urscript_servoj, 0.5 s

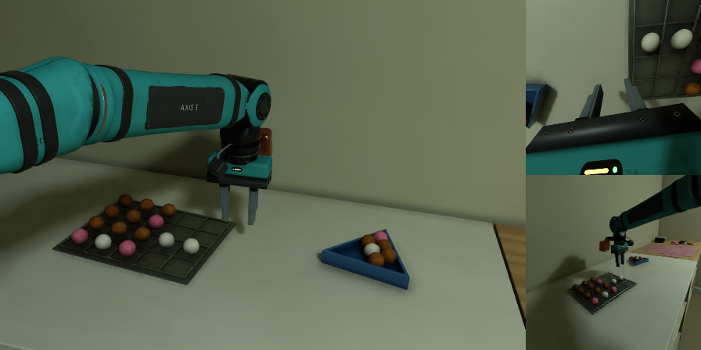R joints -4 21 82 0 77 -18, 866 62 70, 0 0 -100, -39 92 0, 39. Camera 166 -444 558, 76 50 -42, 56 -82 5
servoj([-0.0784, 0.3724, 1.4248, -0.0033, 1.3379, -0.3206])
rq_move(165)

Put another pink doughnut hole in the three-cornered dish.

servoj([-0.2466, 0.3359, 1.4812, 0.0007, 1.3187, -0.3051])
